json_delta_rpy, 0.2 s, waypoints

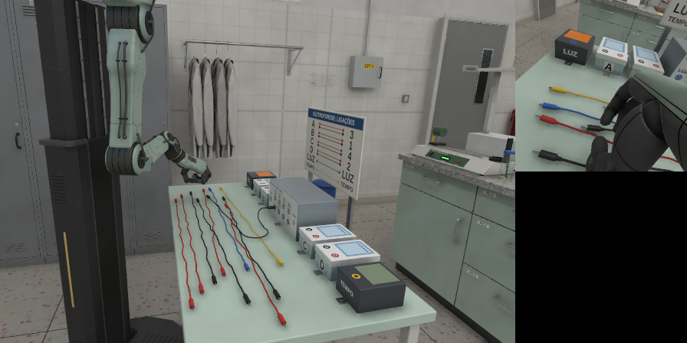R 134 390 77, -10 35 -93, 94 33 2, 9, tips 22 36 128, 23 76 131, 8 52 89, -13 48 80. Base. Camera 680 -1023 528, -18 95 -25, 98 20 3

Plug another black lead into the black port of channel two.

{"arm": {"position": {"x": -23.0, "y": 4.5, "z": -31.7}, "rotation": {"roll": -0.3, "pitch": 0.9, "yaw": 6.0}, "thumb": {"thumb_x": -0.4, "thumb_y": -0.5, "thumb_z": 0.3}, "index": {"index_x": 0.0, "index_y": -0.3, "index_z": 0.1}, "middle": {"middle_x": 0.0, "middle_y": -0.1, "middle_z": 0.0}, "ring": {"ring_x": 0.0, "ring_y": -0.1, "ring_z": -0.4}}}
